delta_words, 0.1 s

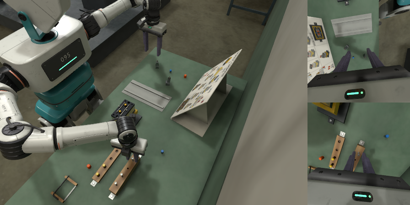R -87 805 311, 0 100 0, 96 0 -27, 26. L -2 654 844, 0 100 0, -86 0 50, 65. Base. Camera 882, 0 80 60, 100 -1 0

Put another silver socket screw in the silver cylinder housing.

R left 1 close 26 B500500500
